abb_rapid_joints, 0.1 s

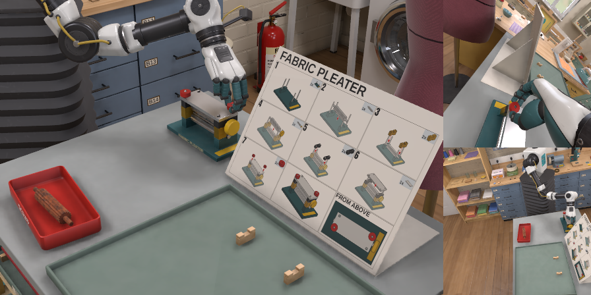R joints 28 13 79 -20 -88 59, 534 -415 114, 1 1 -100, 42 -91 0, 17, tips 15 32 124, 24 64 125, 6 63 125, -10 43 56, -22 42 51. Torso joints 457. Base. Camera 434 -1702 786, 5 85 -52, 100 -6 0
MoveAbsJ [28.0,12.7,79.0,-20.2,-88.0,58.5], vmax, fine, tool0;
g_MoveTo 16.8;
Set_thumb [14.8,31.5,123.7];
Set_index [24.0,63.5,125.1];
Set_middle [5.9,63.1,124.7];
Set_ring [-10.5,42.6,55.5];
Set_little [-22.2,41.7,50.6];
Set_torso [456.9];
Set_base [0.0,0.0,0.0];

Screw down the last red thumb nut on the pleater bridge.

MoveAbsJ [37.8,8.9,62.5,-30.0,-98.2,83.9], vmax, fine, tool0;
g_MoveTo 2.1;
Set_thumb [18.0,47.9,118.6];
Set_index [22.2,54.5,122.2];
Set_middle [5.4,54.3,121.7];
Set_ring [-10.7,42.8,55.3];
Set_little [-21.8,41.7,50.5];
